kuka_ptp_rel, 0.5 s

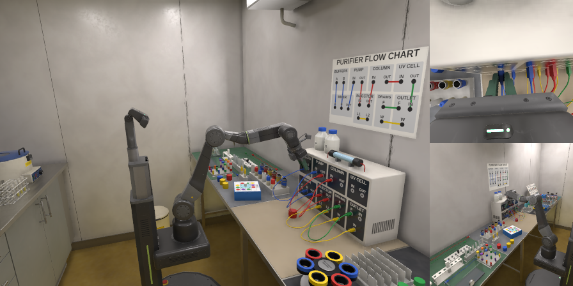R joints 13 33 47 6 73 -13, 689 -191 225, 48 0 -88, -2 -100 0, 13. Torso joints 306. Base. Camera -110 -1290 683, 26 94 -23, 96 -28 -4

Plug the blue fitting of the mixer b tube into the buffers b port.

PTP_REL {A1 0.13, A2 -1.34, A3 2.07, A4 0.08, A5 -0.86, A6 -0.31}
GRIP(0.0)
SET_base({forward 0.4, left -0.1, turn_left 0.03})
